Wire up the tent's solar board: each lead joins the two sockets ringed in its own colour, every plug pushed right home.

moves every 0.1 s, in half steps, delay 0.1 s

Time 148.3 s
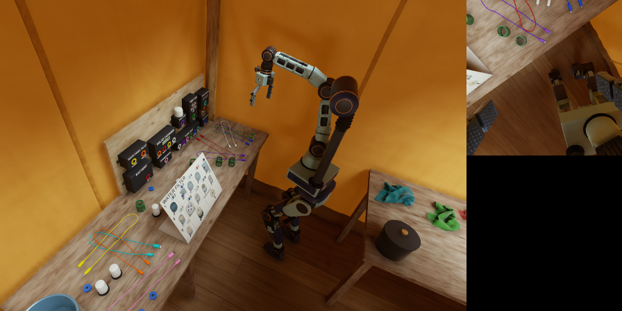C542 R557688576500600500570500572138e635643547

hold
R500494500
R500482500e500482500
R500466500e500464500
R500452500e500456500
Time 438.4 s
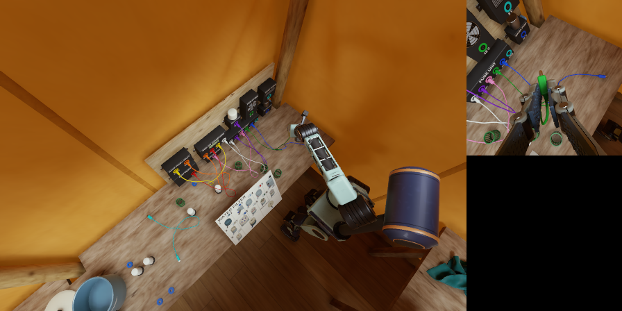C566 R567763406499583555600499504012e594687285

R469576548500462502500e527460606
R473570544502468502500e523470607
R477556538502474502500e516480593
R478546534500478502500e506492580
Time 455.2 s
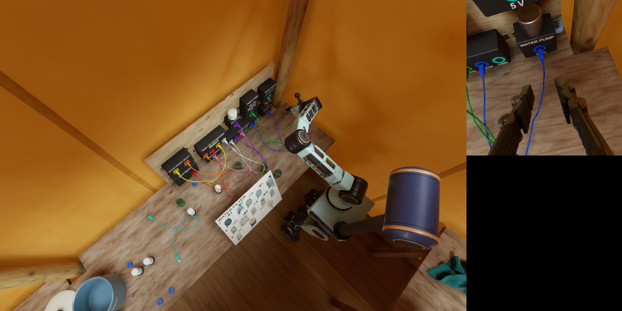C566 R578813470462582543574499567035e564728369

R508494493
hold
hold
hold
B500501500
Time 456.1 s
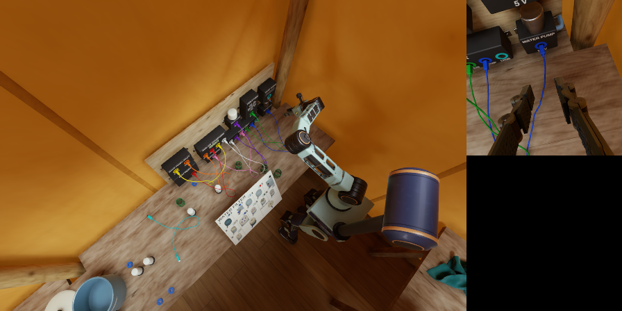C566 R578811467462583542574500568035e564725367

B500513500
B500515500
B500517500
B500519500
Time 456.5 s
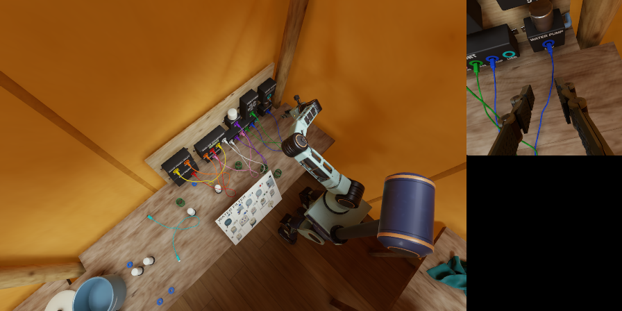C566 R574811464462583542574500568035e560725363

B500521500
B500523500
B500526500
B500527500
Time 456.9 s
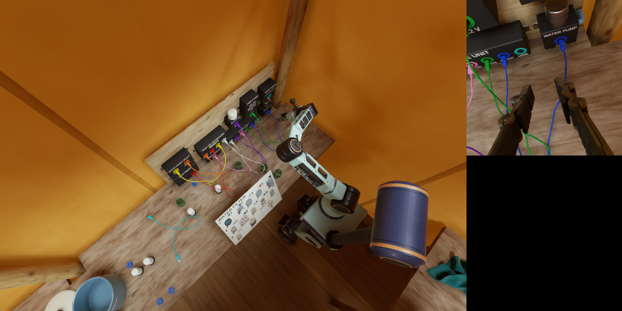C566 R567811457462583542574500568035e553725357

B500529500
R500500500 B500530500
B500532500
B500533500
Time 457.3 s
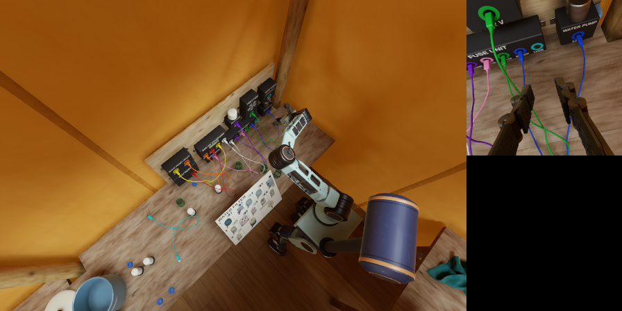C566 R557811448462583542574499568035e544725349

B500534499
B500536499
B500537500
B500538500
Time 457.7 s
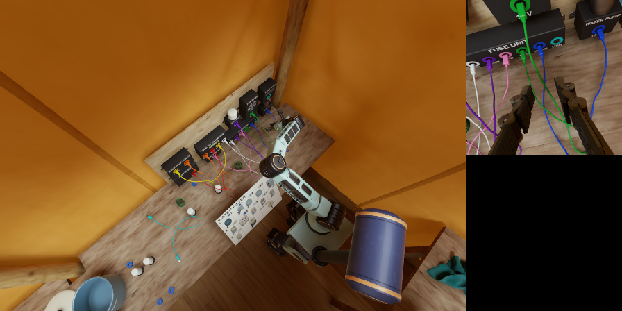C566 R546811438462583542574500567035e532725339

B500538500
B500539500
B501539500
B501540500
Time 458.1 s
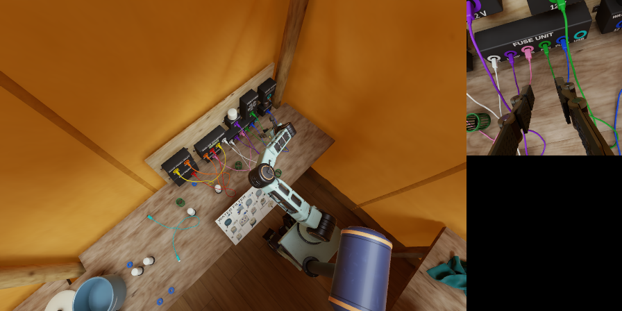C566 R533811427462583542574499567035e520725328

B500540500
B500540500
B500540500
B500540500
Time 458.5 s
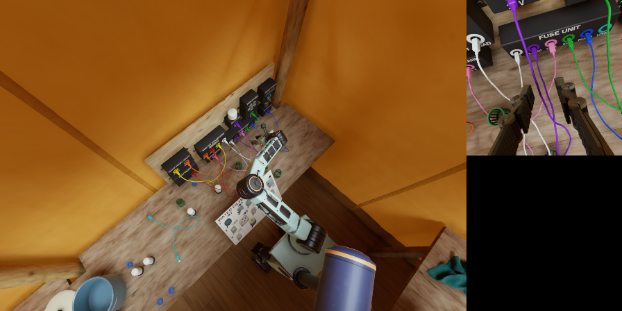C566 R520811415462583542574500567035e507725316

B500539500
B500539500
B500539500
B500537500
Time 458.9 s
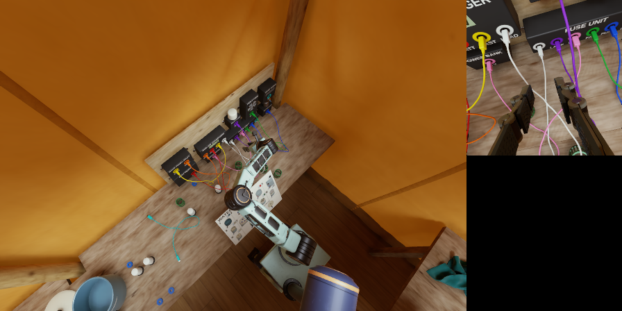C566 R507811404462583542574499567035e494725304

B500536499
B500536499
B500535500
B500534500
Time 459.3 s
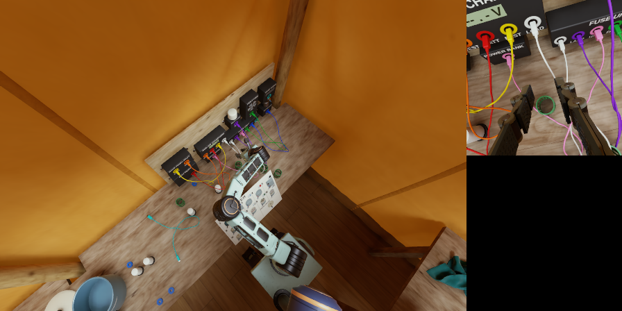C566 R496811393462583542574499567035e482725294

B500532500
B500530500
B500528500
B500527500
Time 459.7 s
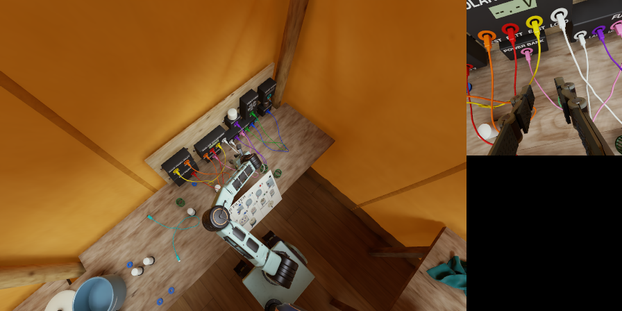C566 R486811384462583542574499567035e471725284

B500526500
B500524500
B500521500
B500519500
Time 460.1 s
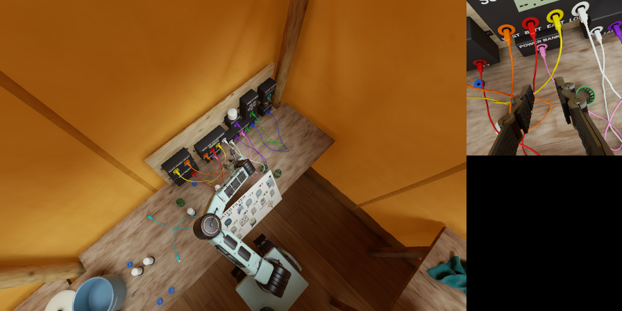C566 R478811376462583542574499567035e463725277

B500518500
B500516500
B500513500
B500510500
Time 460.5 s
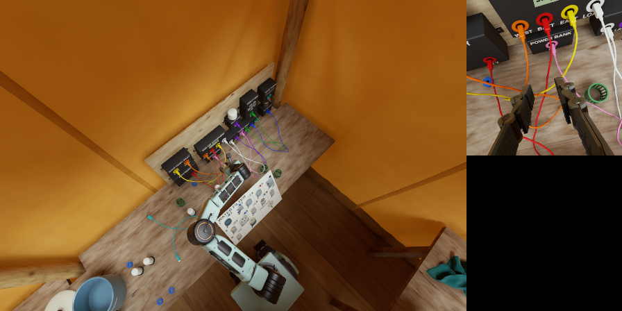C566 R472811371462583542574499567035e457725271

B500508500
B500506500
B500504500
hold
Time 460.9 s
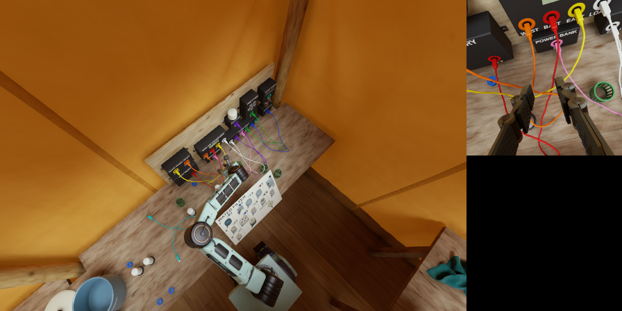C566 R470811369462583542574499567035e455725269

hold
R498496496
R489480481500492500500
R475460462500484500500
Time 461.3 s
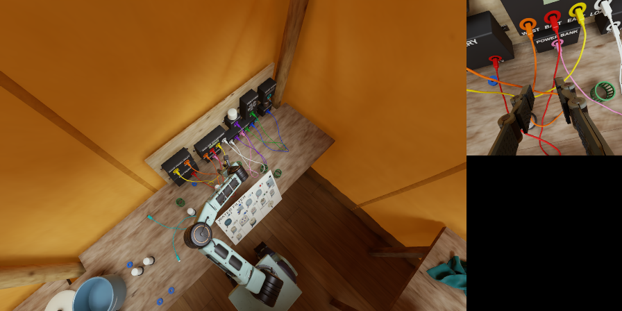C566 R469810368462583542573500568035e454725268

R464440442498476500500
R455430429498468500500e500450448
R448432419498462500500e500452446
R444440414498458500500e504454446
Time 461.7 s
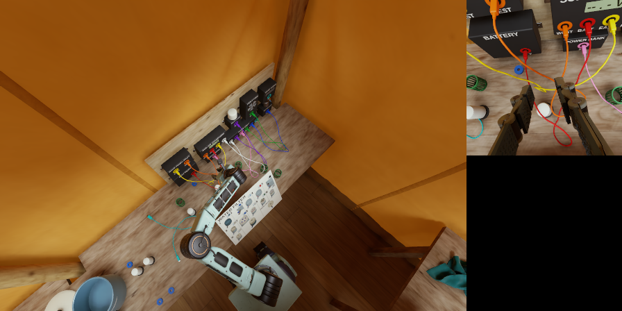C566 R461797355455583533559500581035e454716259

R441450408498452500500e506458447
R441462404498450500500e507464449
R439474400498448500500e505470454
R435486396498444500500e503476458
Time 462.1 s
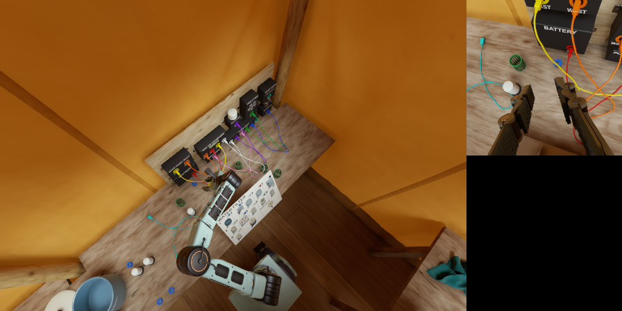C566 R448787335446583516527500596035e455707247

R435494396498442500500e501484464
R435500396498438500500e500488466
R437500396498438500500e500492468
R437500398498438500500e498494468
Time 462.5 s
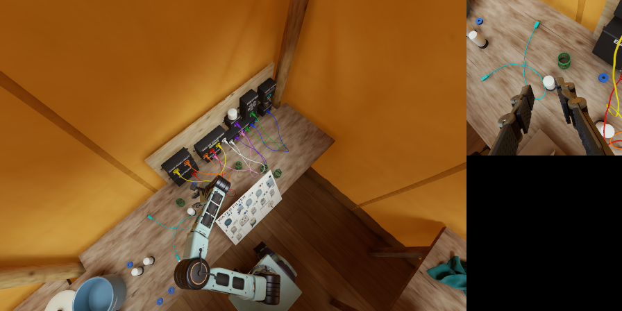C566 R435786312445583491483500599035e455703238

R437500398498436500500e496498468
R439500398500436500500e492502468
R439500398500436500500e492504466
R439500398498438500500e490506469
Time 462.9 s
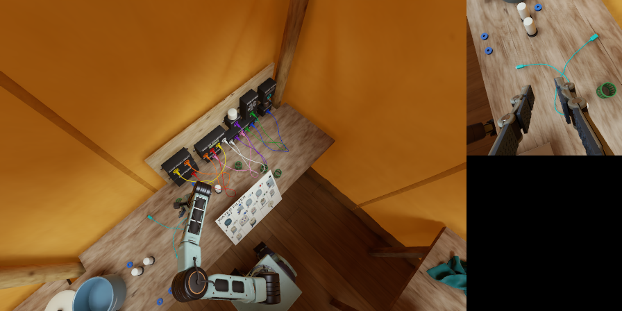C566 R421786290456584467440499580035e454702230

R437500398498438500500e488510471
R439502400500438500500e486514469
R441510400500438500500e488514475
R441522404498440500500e491510487
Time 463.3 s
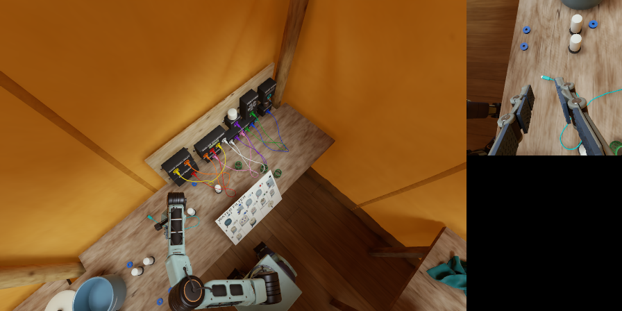C566 R408787267476584451410500543035e452704223

R448546415498442500500e479528493
R457574431500444500500e464552495
R473600454500448502500e458562507
R488612477498450502500e462562525
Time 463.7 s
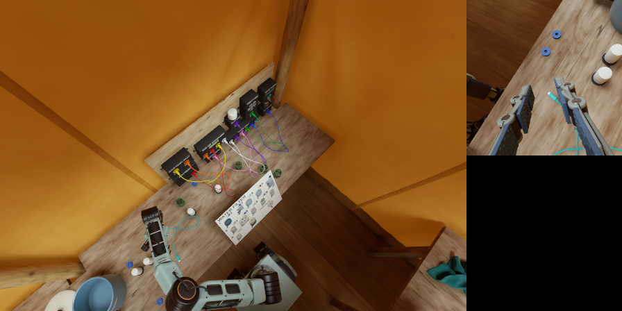C566 R398799249501584446400501500035e447711220

R498616496498454502500e464570529
R500618502500456502500e463580521
R502618500502460502500e467582512
R502616500502464502500e471584510
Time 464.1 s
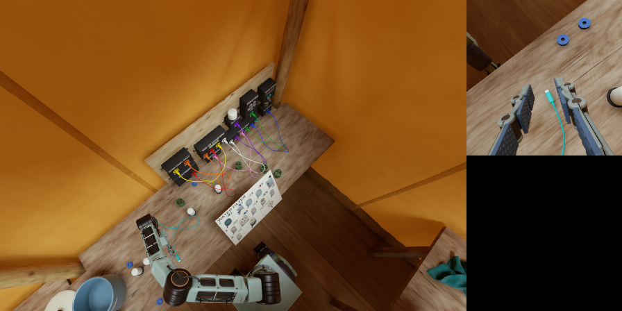C566 R397825248519583448406500465035e438727225

R502608502500470502500e479580510
R500600502500478502500
R500578502502488502500
R502554500
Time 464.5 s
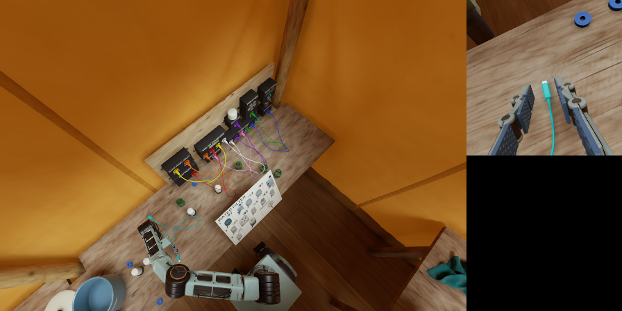C566 R397847248529583453415500447035e433745228

R502528500
R500510500500502500500
hold
hold
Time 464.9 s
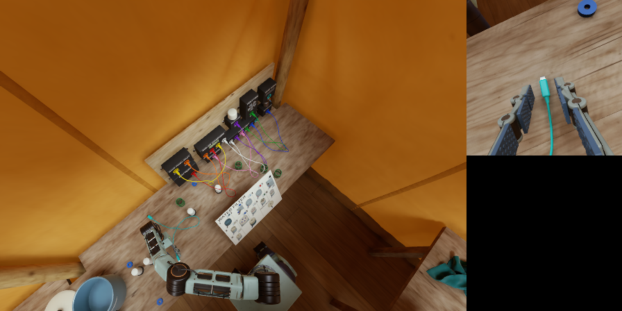C566 R397853248529584454416500446035e432750229

R500498500500500500486
R502502500500502500500
R504506498500504502500
R504508496500504502500
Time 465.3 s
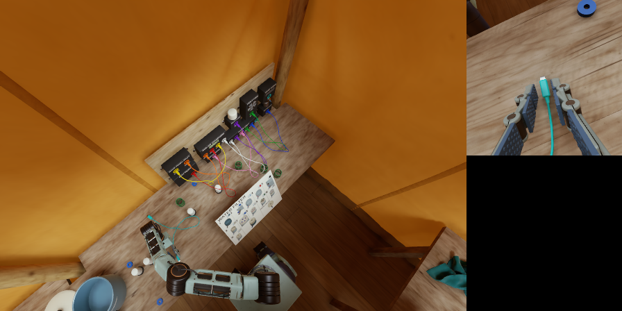C566 R398853248529584454415500447021e432750230

R504508496500504500500
R502510498
R500512500
R500512500
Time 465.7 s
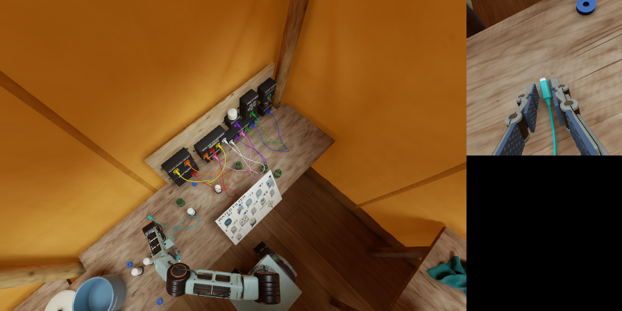C566 R398855247527584453414500449021e432750229

R500512500
R500510500
R500510500
R500512500
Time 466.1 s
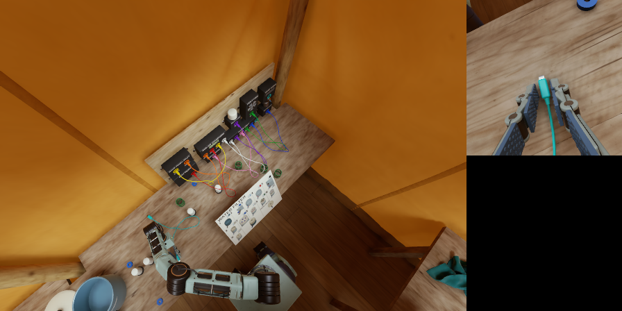C566 R398858247528584453414500449021e432751230

R500512500
R500500500
hold
hold
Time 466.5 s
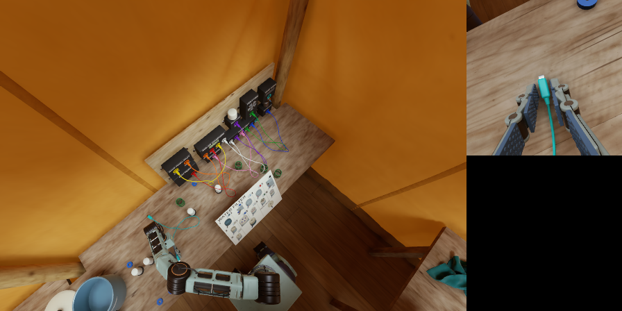C566 R398858247528584453414500449021e432752230

hold
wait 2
R500500500500500500479
hold
hold
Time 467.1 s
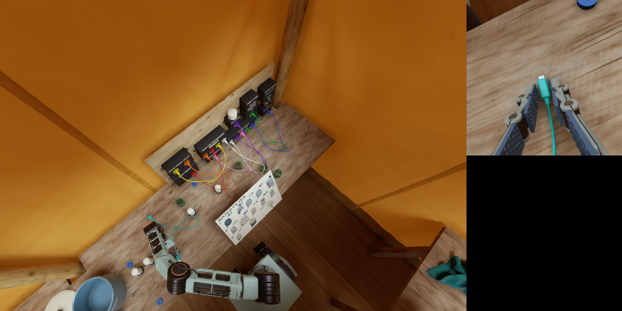C566 R398858247527584453414500449019e432752230

hold
hold
hold
hold
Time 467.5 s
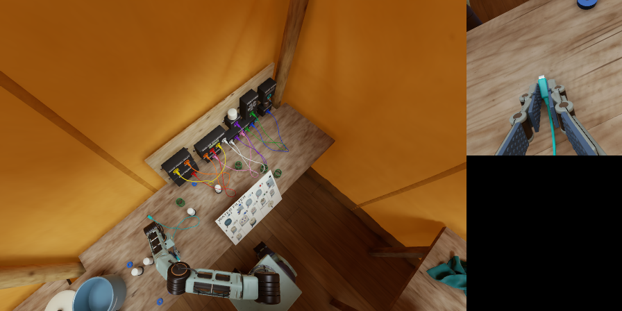C566 R398858247527584453414500449012e432752230

hold
R500476500
R500450500502502500500
R500420502500512500500e509440487
R502400506498524498500e516428493
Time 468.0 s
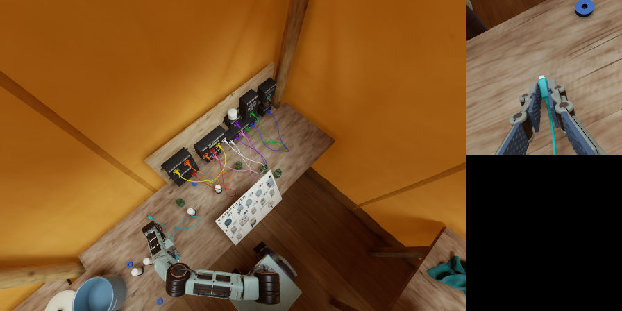C566 R398851247526584453413500451012e433747229

R507386512496538498500e524414498
R509382511496548498500e530408502
R509378515496552498500e538404501
R507380516494552498500e542412499
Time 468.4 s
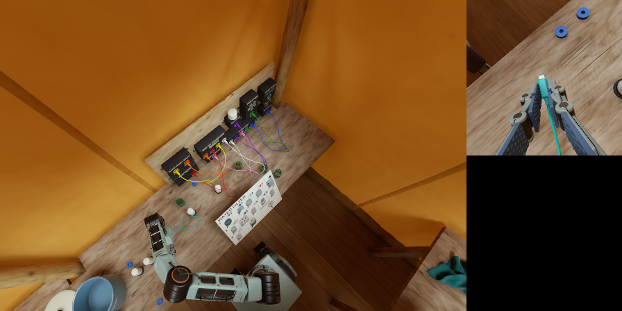C566 R400826250510583445402499480012e438728228

R503380518494554498500e548416497
R499380520494554498500e552420494
R495380520492552501500e552426494
R490380523492550501500e554432494
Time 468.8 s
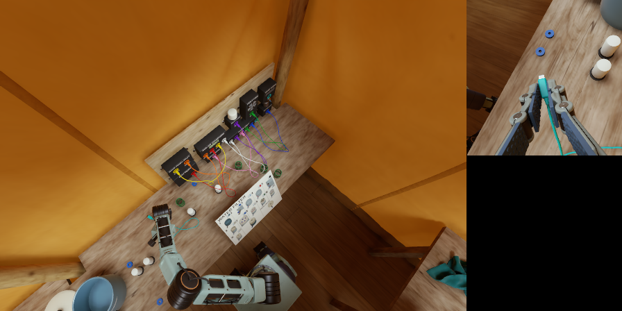C566 R400799254487581442402499521012e448709226

R484380525490546503500e552442498
R480384527488544505500e550450501
R474384530487544509500e548456501
R470384530487542511500e548460497
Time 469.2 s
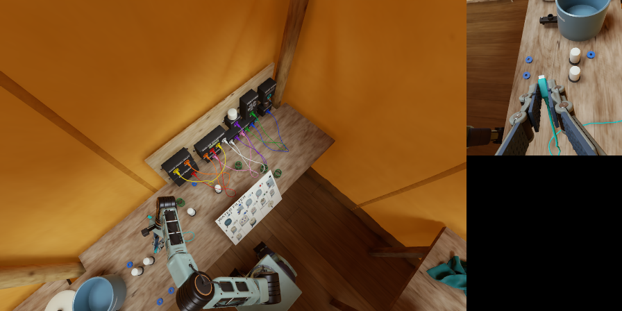C566 R397773260465575445416500554012e460695225

R466386530489542511500e548464495
R464388533489542511500e547466491
R462388533491542513500e547468489
R462388533491542515500e547470483
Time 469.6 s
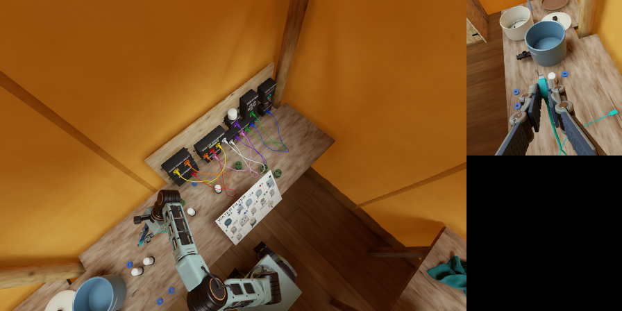C566 R389748267442567454437500578012e470687224

R462386533493544515500e547472481
R462386535493544515500e547474479
R464386535495542514500e543478477
R464386535497542516500e538482475
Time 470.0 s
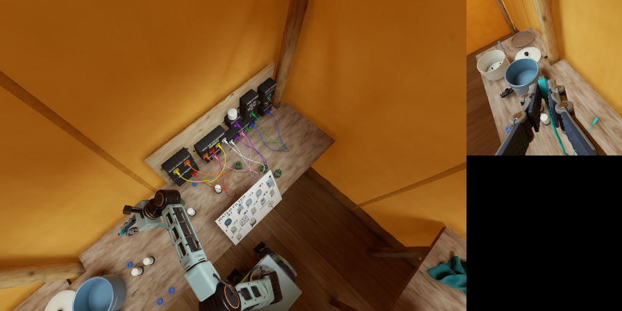C566 R381723274424558472465500594012e480681220

R462388533497542516500e532486474
R462386533499544518500e522492472
R464386535501544518500e508498469
R466384532501542518500e494506468
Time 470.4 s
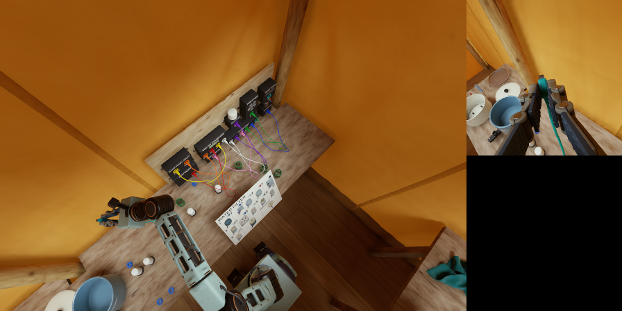C566 R373698281413549497497500600012e486679215

R470382530501542518500e482510467
R476380524503544518500e471518464
R489378513505544516500e465522462
R498376500507544516500e461528463
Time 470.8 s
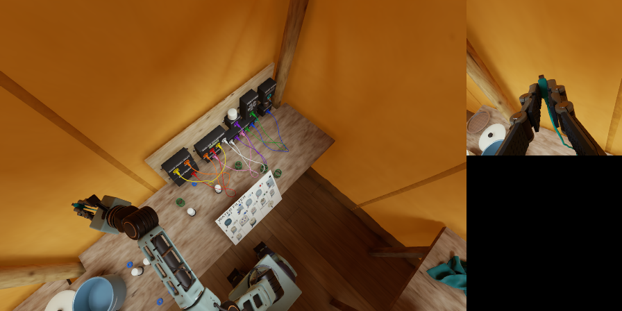C566 R368672287411538526529500596012e482681209

R513382487507544516500e463528460
R528390476509544515500e467528462
R542400463509542513500e473528462
R547418457509538511500
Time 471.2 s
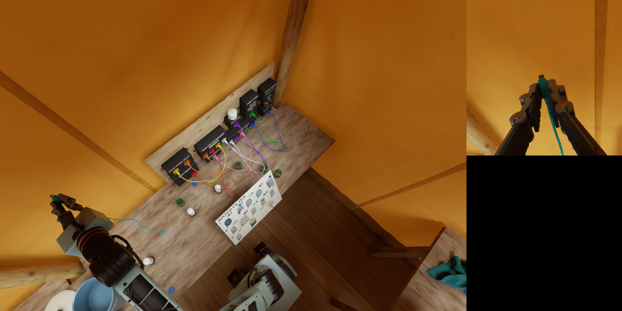C566 R372647284422527556558499581012e474687201

R542440465507532510500
R530460476504524506500
R515482491502514502500
R504496500
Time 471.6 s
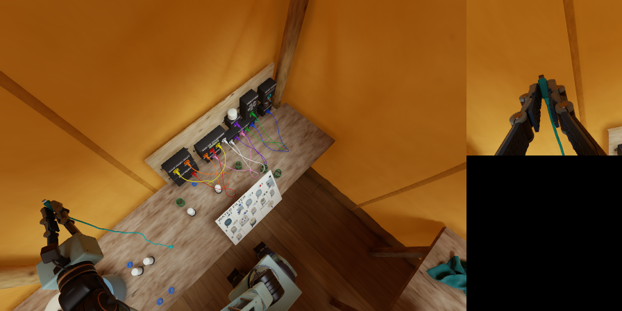C566 R380635276434520572574500567012e471691196

hold
R502502502
hold
hold
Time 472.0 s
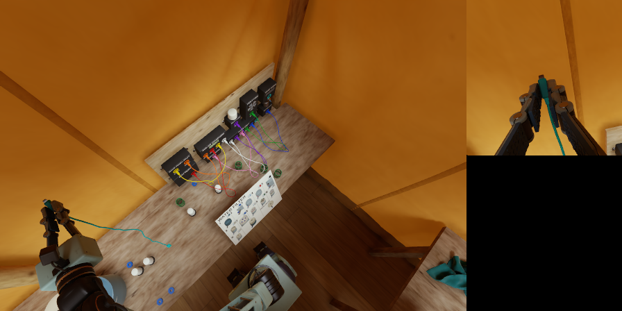C566 R381635277435520573574500567012e470691196

hold
hold
hold
hold
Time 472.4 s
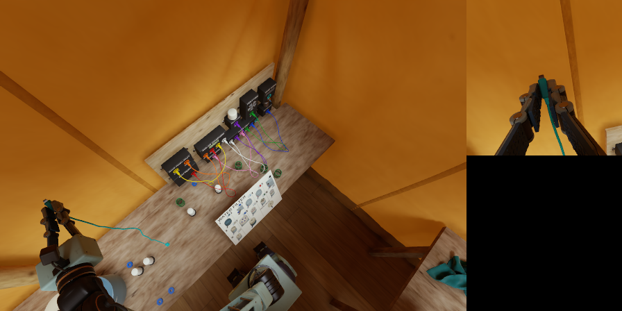C566 R381635277435520573574500567012e470691196

B500498500
B500495500
B499493500
B499491500
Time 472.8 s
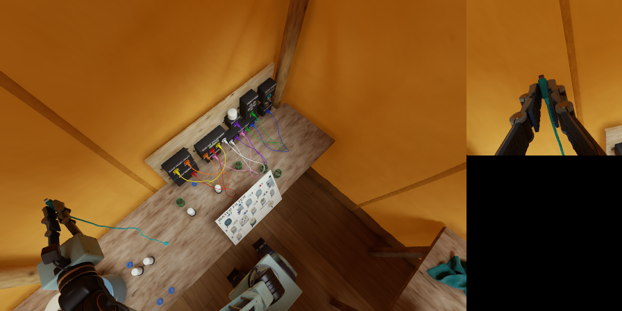C566 R382635277435520573574500567012e471691197

B499489500
B499487500
B498484500
B498482500
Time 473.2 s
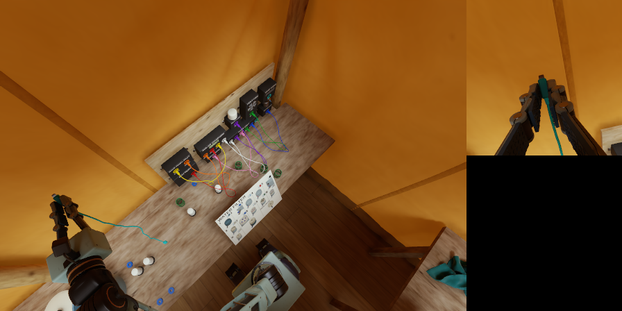C566 R386635281435520573574500567012e475691200

B498481500
B498479500
B498477500
B497475500
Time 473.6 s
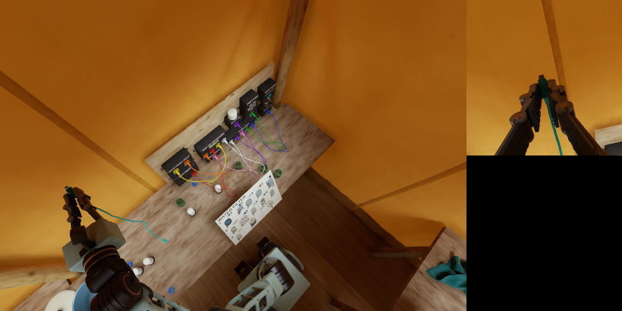C566 R393635285435520573574500567012e482691204

B497473500
B497471500
B497470501
B497469501
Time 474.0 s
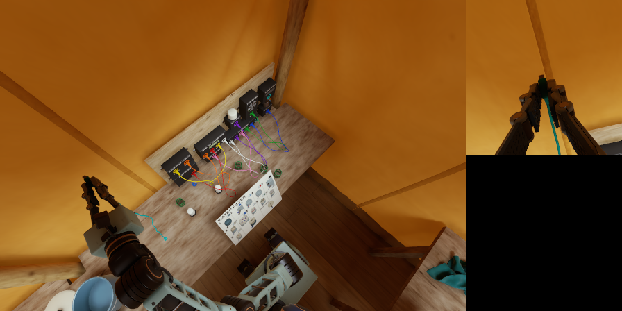C566 R403635293435520573574500567012e491691211

B497468500
B497466500
B496465500
B496464500
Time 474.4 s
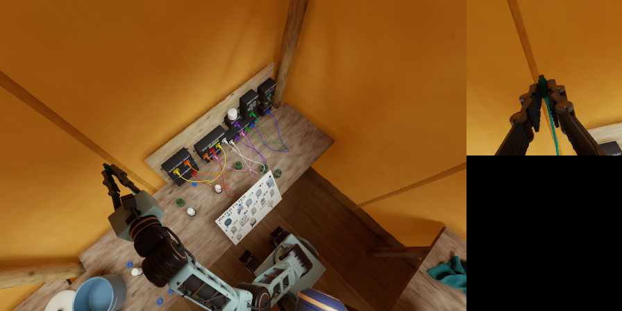C566 R414635301434520573574500567012e502691220

B496463500
B496462500
B496462500
B496461500
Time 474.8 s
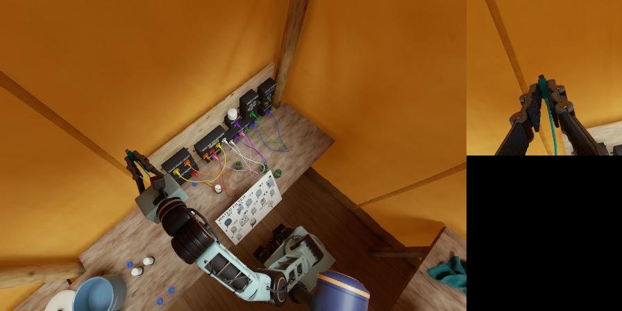C566 R427635311434520573574500567012e516691229

B496460500
B496459500
B496460500
B496460500
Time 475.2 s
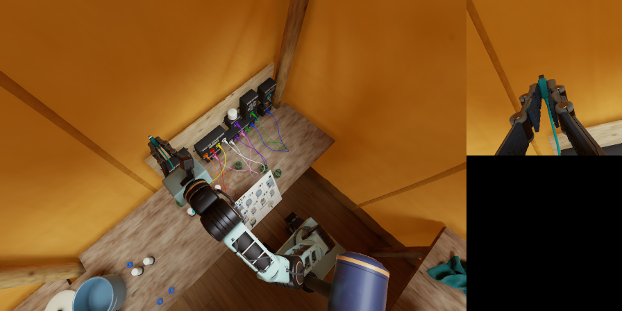C566 R442635321434520573574500567012e530691240

B496460501
B496460501
B496460500
B496460500
